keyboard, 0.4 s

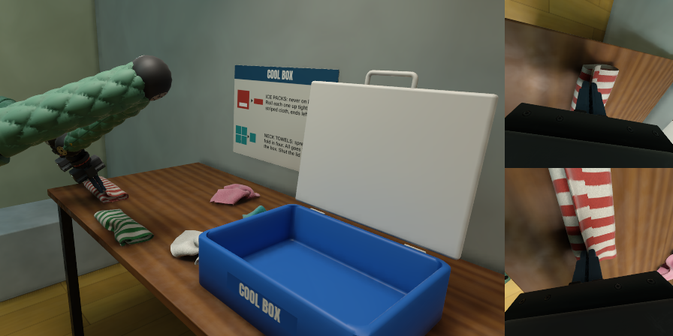R -554 480 1351, 36 88 30, 66 -47 58, 3. L -673 478 1488, 35 89 31, 67 -46 58, 3. Camera 525, 1 27 96, 100 -3 0

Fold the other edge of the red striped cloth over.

R> a7 r5 s6 z2 L> a6 r5 s6 z3
